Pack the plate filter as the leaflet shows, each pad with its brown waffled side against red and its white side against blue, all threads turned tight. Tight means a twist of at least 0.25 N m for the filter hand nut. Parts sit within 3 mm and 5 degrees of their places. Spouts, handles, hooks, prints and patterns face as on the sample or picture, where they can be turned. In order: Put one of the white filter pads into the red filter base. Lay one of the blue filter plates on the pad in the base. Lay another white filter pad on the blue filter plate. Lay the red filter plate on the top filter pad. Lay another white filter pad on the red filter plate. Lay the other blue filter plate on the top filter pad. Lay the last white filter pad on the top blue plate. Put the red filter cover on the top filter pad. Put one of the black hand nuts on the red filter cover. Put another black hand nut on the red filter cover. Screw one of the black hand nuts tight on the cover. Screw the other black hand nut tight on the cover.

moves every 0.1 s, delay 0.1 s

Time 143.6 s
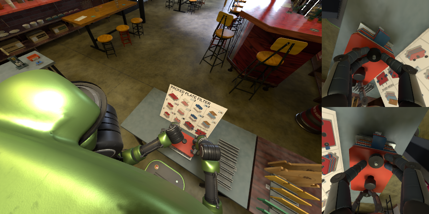C557 R561690296490599502478500402040t500472645i512528647m488528646e559653193 L529689315511599499505500600022t500519644i512479647m488480646e446654263

Ri500498500 L499499499500511500500
R500500500500500500500 L500500500500498500500
hold
hold
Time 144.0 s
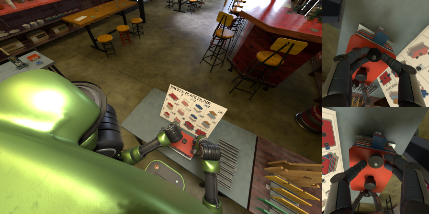C557 R561689296490599502478500402039t500472645i512527647m488528646e559653193 L529689315511599499509500600022t500519644i512479647m488480646e445654262

Lt500472486i500528488
hold
L500499499500503500500
L500499500501510500500
R499501499 L500499500501517500500
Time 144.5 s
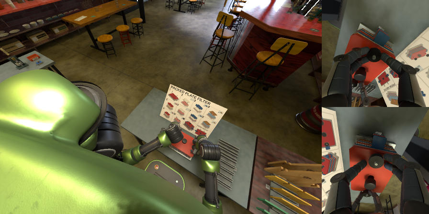C557 R561689296490599502478500402039t500472645i512527647m488528646e559653193 L529689315511599498509501600022t500519644i512479647m488480646e445654263

Ri500500499 L500499500501522500500
L500500500500524500500
Ri500501500 L500500500500525500500
Ri500502500 L499500500500522500500
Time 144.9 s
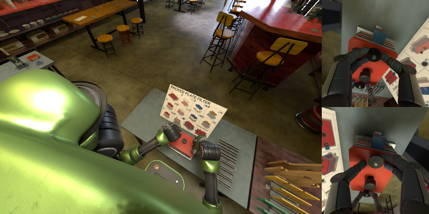C557 R561690296490599502478500402038t500472645i512526646m488528646e559653193 L529689315510599497529500596023t500519644i512478647m488481646e444653261

L498499501501514500500t500473487i500530487m500521491
L497499501
Ri500502501
hold
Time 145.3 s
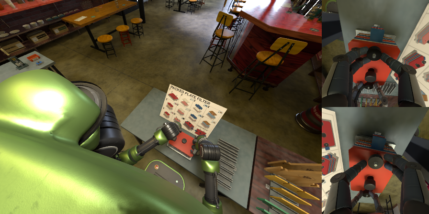C557 R560690296490599502478500402039t500472645i512527646m488528646e558653193 L529689315509599495546500589021t500518644i512477647m488484645e443653260

hold
Ri500502501 L499500500500500500500
Li500531486m500518492
hold
hold
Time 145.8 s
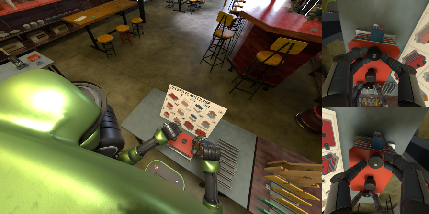C557 R560690296490599502478500402039t500472645i512528647m488528646e558653193 L530689314509599495546500589021t500518644i512477647m488484645e444653260

L499500500500500500500
hold
hold
hold
L499500500500500500500
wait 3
R501500499 L498499501500501500500t500476489i500529487m500516493
R502499499500499500500t500503500i500497500m500496500 L496499501t500489496i500514496m500507497
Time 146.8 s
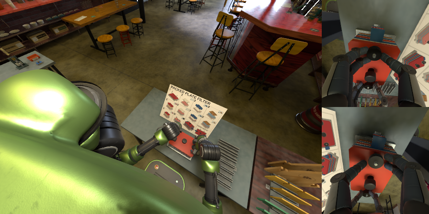C557 R561690296490599502478500402039t500472645i512528647m488528646e559653193 L530689314509599495545501589021t500518644i512477647m488484645e444653260

R502498498500498500500t500504500i500495500 L496499502t500501500i500500501m500499500
R502498499m500496501 Lt500502500i500499500m500499500
Rt500504500i500495500m500496500 L497501501t500503500i500498500m500498500
Rt500504501i500495500m500495500 L498502499501501500500t500503500i500497499m500498499
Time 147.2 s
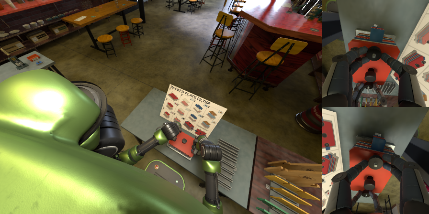C557 R561689295490599502480500402032t500475645i512524647m488524647e558653193 L529689315509599494546501589026t500521644i512475648m488481646e444653260

Rt500504501i500495500m500494500 L499504499t500506501i500496500m500493500
Rt500499500i500495500m500495500 L500504498501502500500i500497499m500492500
Rt500506498i500495499m500496499 L500503498t500505501i500499500m500492501
Rt500519492i500486495m500487495 Lm500497501
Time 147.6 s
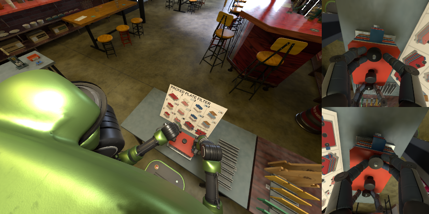C557 R562689295490599502480500402026t500477646i512520647m488520647e558653193 L530690314509599496547500588037t500527645i512472646m488473646e443653260

Rt500530485i500478490m500479490
Rt500531484i500475489m500476490
R499499499i500475489m500476490
hold
R499499499501505500500
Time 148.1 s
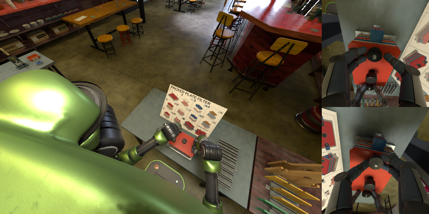C557 R562689295490599502480500402022t500480644i512519646m488519646e558653193 L530690314509599495548500588039t500528645i512473646m488472647e443653259

R499499499501515500500
R499499499501524500500
R499499499500529500500
R499498499500528500500 Li500498501
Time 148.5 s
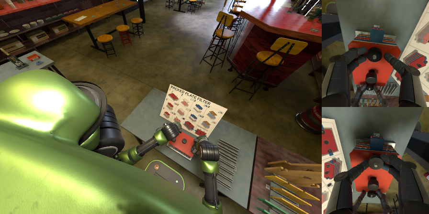C557 R562689295491599504463500407022t500480644i512519646m488519646e559653192 L530690314509600495548500588039t500528645i512473646m488472647e443653259

R500498499501522500500
R499499499501516500500
R499499499500499500500 L499500499500500500500
Li500498502
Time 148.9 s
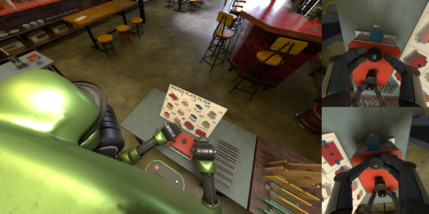C557 R562689295492599506442500418022t500480644i512519646m488519646e561653193 L530690314509600495548500588039t500528645i512472646m488472647e443653259

hold
L499500499
hold
hold
R499499499500507500500
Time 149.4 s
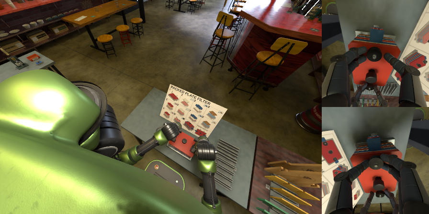C557 R562689295491599505448500415022t500480644i512519646m488519646e560653193 L530690314509600495548500588039t500528645i512472647m488472647e443653259

R499499499500514500500 L499502499i500498500
R499499499500520500500
R499499499501523500500
R499499499501525500500
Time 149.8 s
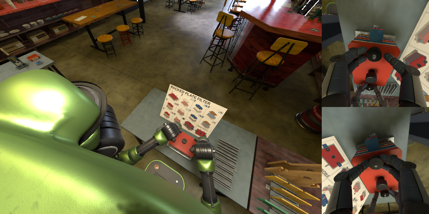C557 R562689295492599506435500424022t500480644i512519646m488519646e561654194 L530690314509600495548500588039t500528645i512472647m488472647e443653259

R499499499500525500500
R499499499500519500500
hold
hold
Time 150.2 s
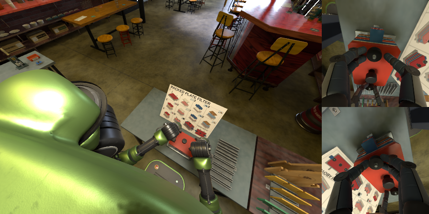C557 R562689295494599508419500441023t500480644i512519646m488519646e562654197 L530690314509600495548500588039t500528645i512472647m488472647e443653259

R499499500
Rm500475489
hold
R499499500500505500500
R499499500500512500500 L499502499i500498500
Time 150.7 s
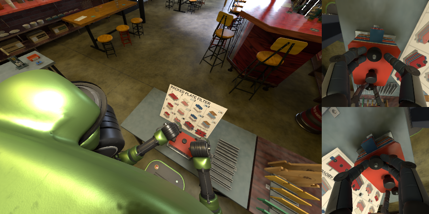C557 R562689295494599508418500443023t500480644i512519646m488519646e562654197 L530690314509600495548500588039t500528645i512472647m488472647e443653259

R499499499500519500500
R499499499500523499500
R499499499500525499500 L499502499
R498499501501525500500t500529486i500478491m500473488
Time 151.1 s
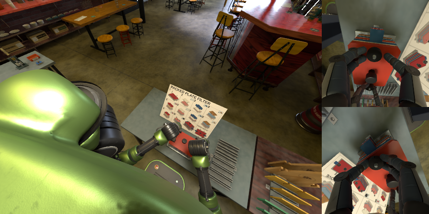C557 R562689294495600509410500457022t500480644i512517646m488521647e562655199 L530690314509600495548500588039t500528645i512472646m488472647e443653260

R498499502501522500500
Ri500481492 Li500497501
R499499504500507500500i500482492m500471487 Li500497502
R499499504
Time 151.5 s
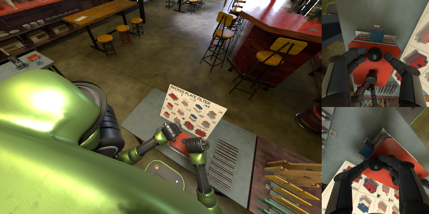C557 R562689294498599510402500480021t500480644i512515645m488521647e562655203 L530690314509600495548500588039t500528645i512473646m488472647e443653260

hold
R499499504501502500500
hold
Li500496501
R499500501500500500500
hold
